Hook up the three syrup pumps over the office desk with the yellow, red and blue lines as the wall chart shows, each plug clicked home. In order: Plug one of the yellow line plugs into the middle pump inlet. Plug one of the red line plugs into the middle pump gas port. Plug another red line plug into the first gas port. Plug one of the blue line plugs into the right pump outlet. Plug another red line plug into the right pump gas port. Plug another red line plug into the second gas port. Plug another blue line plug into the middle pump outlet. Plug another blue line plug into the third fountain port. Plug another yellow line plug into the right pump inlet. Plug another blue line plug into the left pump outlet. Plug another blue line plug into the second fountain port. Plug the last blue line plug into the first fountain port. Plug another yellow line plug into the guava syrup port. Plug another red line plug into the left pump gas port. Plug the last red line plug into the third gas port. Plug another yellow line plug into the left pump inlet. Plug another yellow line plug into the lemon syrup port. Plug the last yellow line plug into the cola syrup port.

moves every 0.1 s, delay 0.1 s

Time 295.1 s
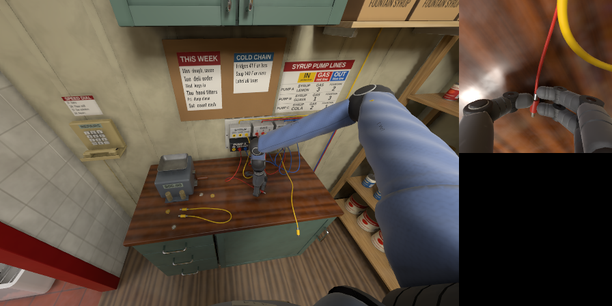C541 R546704395516599500547493588004t500485658i515511659m485513660e611548368

R499474499500510500500t500518488
R500474500500519499500t500518488m500483491
R500472500501527499500
R500469501501533499500
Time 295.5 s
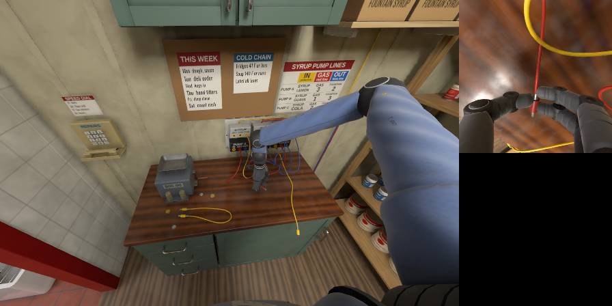C541 R546694395516599497564492576004t500485659i515511659m485513660e613545367

R501468503500536499500e509491495
R503467505500537499500e510490494
R503467507500538499500e510493494
R504469508500538499500e512496493
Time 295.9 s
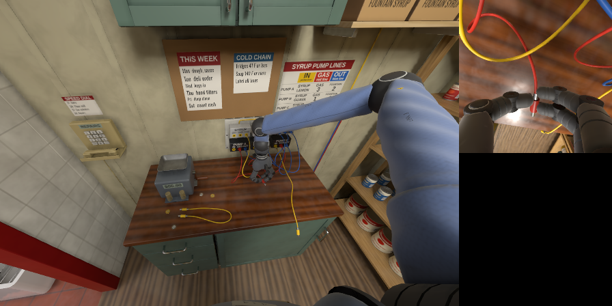C541 R547680397513599490594490532004t500485659i515511659m485513660e618540364

R505469511500538499500e512496493
R507470513499537499500e508490494
R508471514499537499500e504483495
R508473515499537499500e507488494
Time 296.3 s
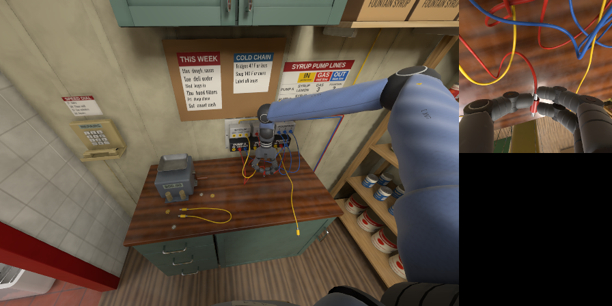C541 R550666403506598483594489469004t500485659i515511659m485513660e624534360

R509473516499538499500e510495493
R510475518499538499500e509493493
R511475520499537499500e508490493
R511476520499537499500e509494493
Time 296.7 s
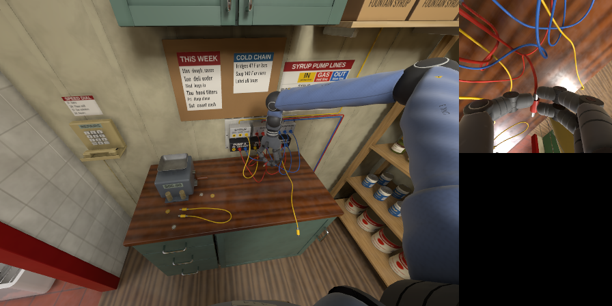C541 R554656411497598481563487423004t500485659i515511659m485513660e628530356

R511478520499537499500e511501493
R511479520499537500500e513504492
R512480521499537500500
R512480521499537500500e510500493
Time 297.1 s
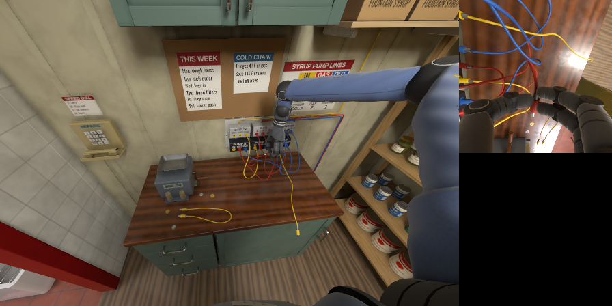C541 R559648420489598483518485403004t500485659i515511659m485513660e633529353

R511480521499537500500e507492493
R511480522500537500500e508496493
R511481522500537500500e511506493
R511483523499537501500e509509495
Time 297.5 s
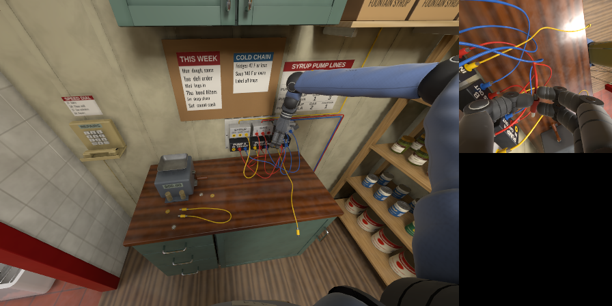C541 R565639432480598491457483411004t500485659i515511659m485513660e639528348

R511485524499538501500e507507496
R508490526500538501500
R505497527500537501500
R500508521500535501500
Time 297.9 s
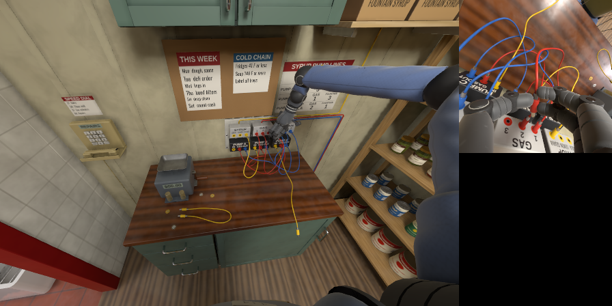C541 R568636444477597502416481448004t500485659i515511659m485513660e641532347

R495516515500532501500
R494518509500525501500
R494514507501517500500
R494510509501509500500e494507506
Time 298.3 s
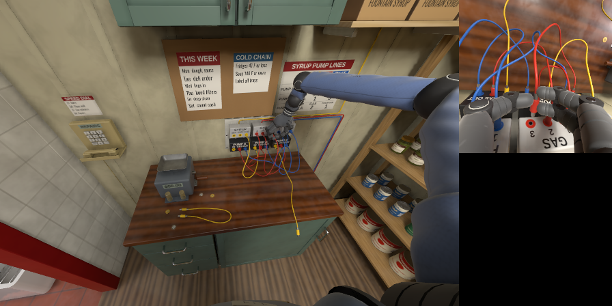C541 R567643450478597510403480484004t500485659i515511659m485513660e641539348

R494509513
R496505511t500517489i500487493m500484492
Rt500514492i500490495m500487494
R500498499501501500500
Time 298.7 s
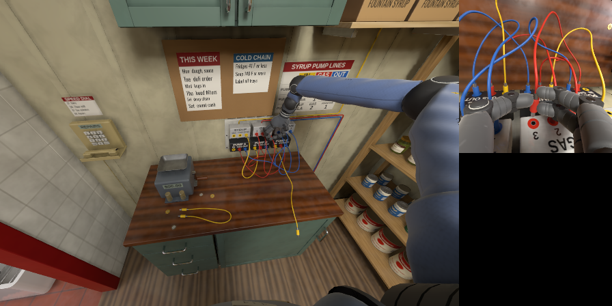C541 R566646454479597511403480486004t500485659i515511659m485513661e637540351

hold
R499498498m500487493
hold
hold
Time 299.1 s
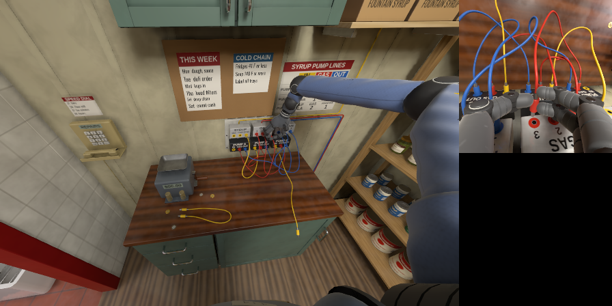C541 R566646454478597511403480487004t500485659i515511660m485513661e637540351

hold
hold
R499498498
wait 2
R498498499
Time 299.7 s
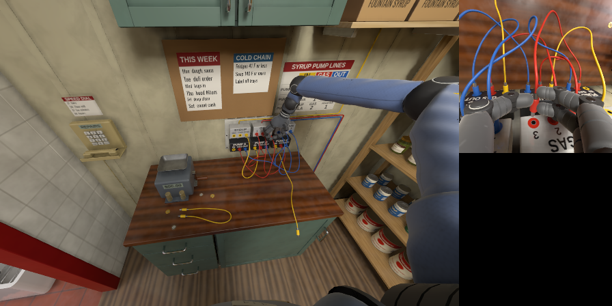C541 R566646454478597511403480487004t500485659i515511660m485513661e638540351

R498498501500499500500
R498499503500498500500
R499499503500498500500
R499499503500498499500
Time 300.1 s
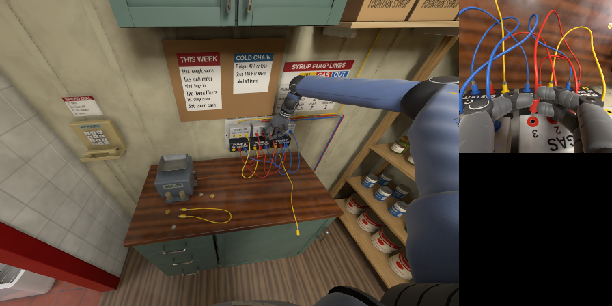C541 R565647456478597511403480485004t500485659i515511660m485513661e636540352

R498498502500498499500
R497498503500498500500
R498498503500498500500
R498498503500498500500
